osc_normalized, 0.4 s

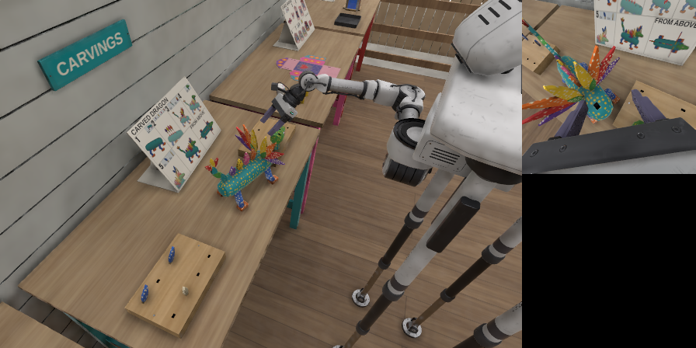R 739 -110 211, 43 52 -74, 75 -66 -3, 78. Base. Camera 283 733 933, 34 -60 -72, -86 -51 2

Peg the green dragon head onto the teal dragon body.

[0.000, -0.159, -0.206, 0.003, -0.004, 0.452, -0.42, 0.000, 0.000, 0.000]
